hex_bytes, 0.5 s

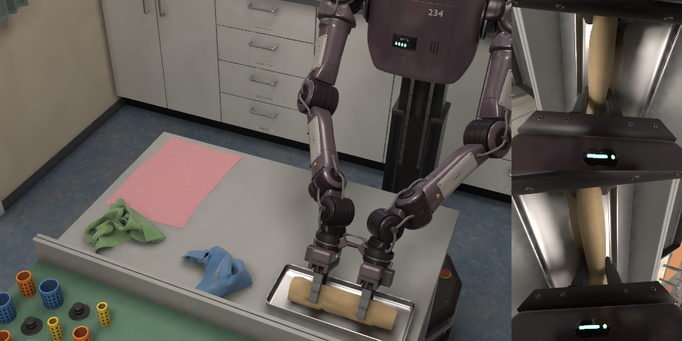R 126 1200 1041, -23 84 -50, -35 -55 -76, 29. L 231 1200 992, -23 84 -49, 35 54 76, 28. Base. Camera 2069, -1 62 78, 100 1 0

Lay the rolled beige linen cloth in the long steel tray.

7F77F17F28007FB7F19AA80880A7ED80F7F97F9A87800800800
